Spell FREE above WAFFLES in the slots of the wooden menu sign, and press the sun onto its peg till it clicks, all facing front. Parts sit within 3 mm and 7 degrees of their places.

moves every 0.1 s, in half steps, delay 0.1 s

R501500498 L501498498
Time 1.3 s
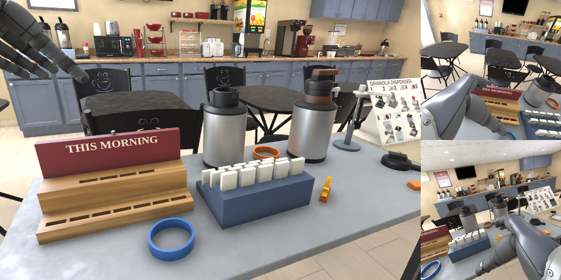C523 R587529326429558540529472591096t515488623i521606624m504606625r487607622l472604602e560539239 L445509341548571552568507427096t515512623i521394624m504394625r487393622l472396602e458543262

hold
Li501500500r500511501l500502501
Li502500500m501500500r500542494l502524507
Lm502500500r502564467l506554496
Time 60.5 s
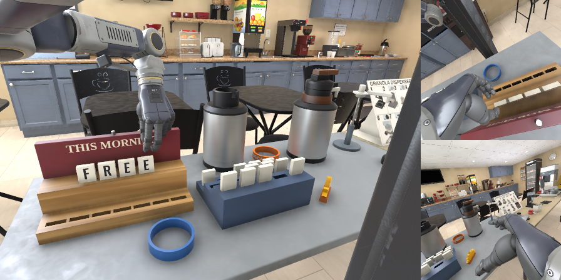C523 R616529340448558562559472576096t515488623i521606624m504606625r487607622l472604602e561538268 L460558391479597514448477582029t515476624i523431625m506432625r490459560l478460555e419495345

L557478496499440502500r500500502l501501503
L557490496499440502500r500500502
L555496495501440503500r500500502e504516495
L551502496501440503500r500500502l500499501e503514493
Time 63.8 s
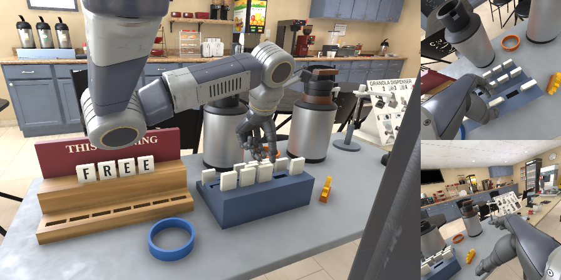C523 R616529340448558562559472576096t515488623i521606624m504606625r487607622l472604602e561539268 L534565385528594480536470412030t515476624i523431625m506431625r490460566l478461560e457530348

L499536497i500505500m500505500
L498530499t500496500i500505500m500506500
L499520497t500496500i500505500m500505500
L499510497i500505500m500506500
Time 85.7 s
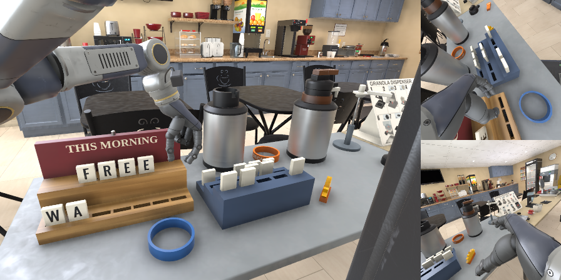C523 R616529340448558562559472576096t515488623i521606624m504606625r487607622l472604602e561539268 L483565383483594471419470449030t515476625i524431625m507431626r490460566l478461559e422515326

L560494521500440500500
L562496522502438501500
L562496522502438501500
L565496521500438500500
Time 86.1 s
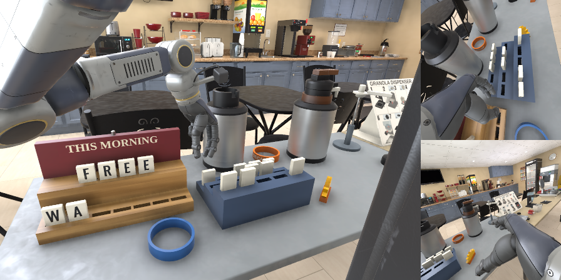C523 R616529340448558562559472576096t515488623i521606624m504606625r487607622l472604602e561539268 L497564388498594467451470418030t515476625i524431625m507431626r490460566l478461559e430522331

L569494522500438500500
L572496523502438501500e561516549
L576500525502438501500e565510555
L578514526502440501500e574510552
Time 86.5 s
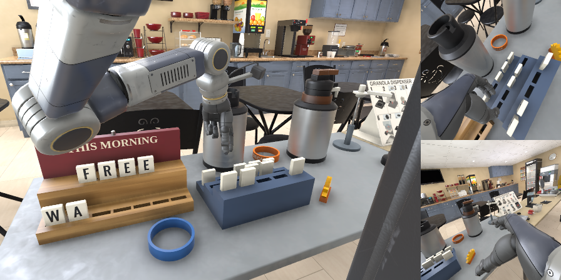C523 R616529340448558562559472576096t515488623i521606624m504606625r487607622l472604602e561539268 L512564394513594469493470405030t515476625i524431625m507431626r490460566l478461559e442527340

L574528524500444500500e575510544
L551538513501458498500e554510521
L524542505503474499500
L506526500502488501500
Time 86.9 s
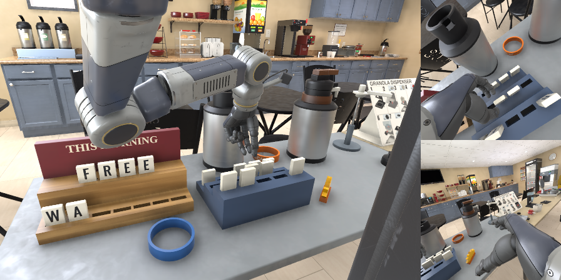C523 R616529340448558562559472576096t515488623i521606624m504606625r487607622l472604602e561538268 L528569399523594476531469410030t515476625i524431625m507431626r490460566l478461559e457529348

L501508498500496500500
hold
hold
L501516498t500494500i500504500m500505500
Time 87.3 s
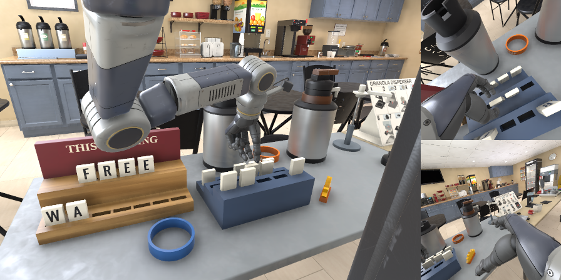C523 R616529340448558562559472576096t515488623i521606624m504606625r487607622l472604602e561538268 L529573400525594478536470412030t515476625i524431625m507431626r490460566l478461559e458530348

L499532497i500505500m500506500
L498534499t500494500i500505500m500506500
L498528499t500495500i500505500m500506500
L501520498t500495500i500505500m500506500
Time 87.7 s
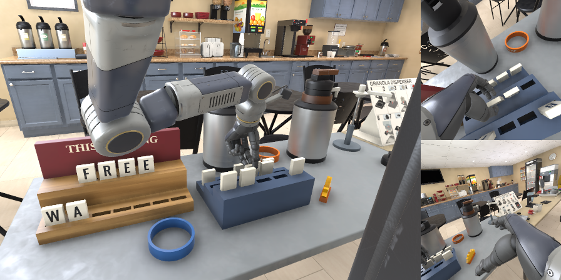C523 R616529340448558562559472576096t515488623i521606624m504606625r487607622l472604602e561538268 L529578400525594478536470412019t515470625i524435625m507436626r490460566l478461559e459532346

L499512497t500495500i500505500m500506500
Lt500495500i500506500m500506500
Lt500499500i500506500m500500499
Lt500499499i500506500
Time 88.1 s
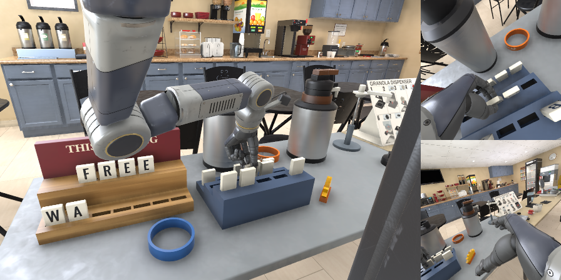C523 R616529340448558562559472576096t515488623i521606624m504606625r487607622l472604602e561538268 L529581400525594478536470412010t515467625i524441626m507442626r490460566l478461559e459532345

L501498498t501492498i499502499m499504498
L501488498t501486496i498503498m499507498r500500498l501499498
L499474497t502483495i498504497m499508498r500500497
L497454497501504498500t502485495i499506497l501499497e490488515
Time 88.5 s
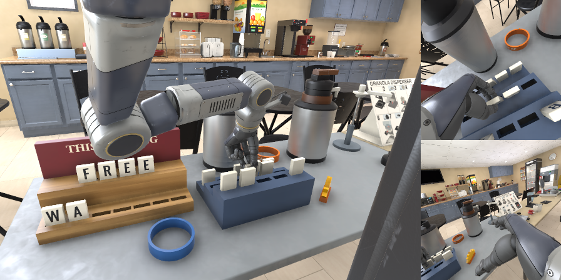C523 R616529340448558562559472576096t515488623i521606624m504606625r487607622l472604602e561538268 L529581400525594478536470412009t515466625i524442626m506442626r490460565l478461559e459532345

L490438494501512498500t502486496m500508497r500500497
L465438486501530498500t501488496i499507498r500500497l500500498
L438448478501550498500l500500498
L427468472501560498500r500500497l500500498e425486456
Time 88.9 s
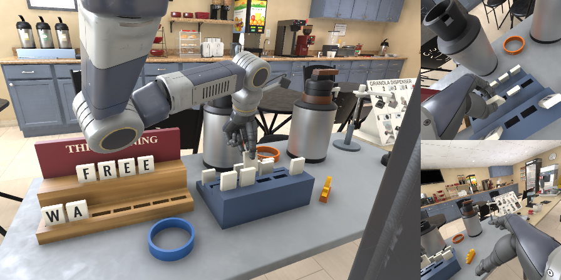C523 R616529340447558562559472576096t515488623i521606624m504606625r487607622l472604602e561539268 L525569398523594476525470408007t515465624i524442625m506442626r490460562l479460556e454530346

L430488471501562496500e426482452
L435500475500562496500m499508496r500499497l500499498
L440504477499562497500
L442506478499562497500
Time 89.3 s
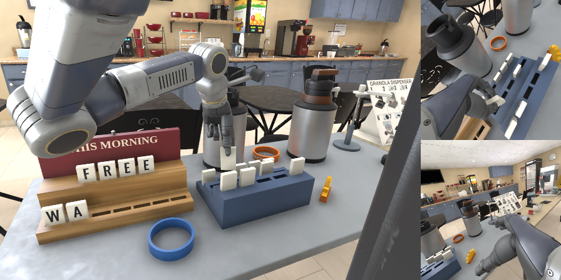C523 R616529340448558562559472576096t515488623i521606624m504606625r487607622l472604602e561539268 L509565392512594468481471406007t515465624i524442626m507442626r490460559l479460554e438527335

L445508477500562496500r499499498l500499498
L447506477500562496500
L448506478499562497500
L450506479499562497500m500508496r500498499e472468500
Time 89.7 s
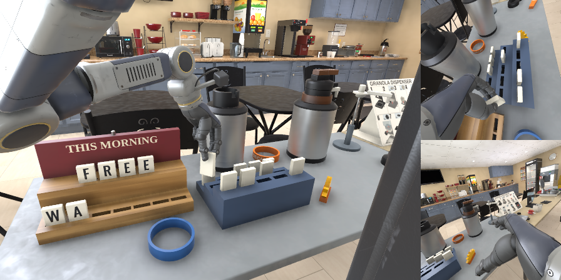C523 R616529340448558562559472576096t515488623i521606624m504606625r487607622l472604602e561539268 L497567388499594466440472425007t515465624i524442626m506442626r490458556l478458552e429521329

L451506477499562497500e475470503
L451506477499562497500e480474507
L451506477497564497500
L451506477496564499500
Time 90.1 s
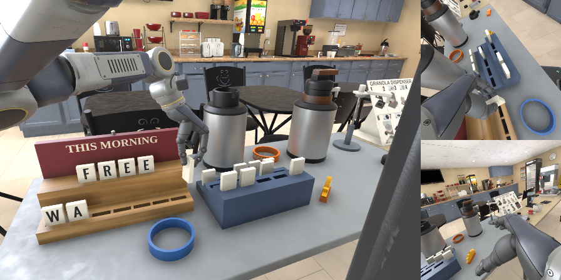C523 R616529340448558562559472576096t515488623i521606624m504606625r487607622l472604602e561539268 L485568383485594469412473461007t515465624i524442626m507442626r490457556l478458551e423515329

L451506477496562499500
L451506477496562499500
L449506476498562499500
L447506476498562499500e487472512
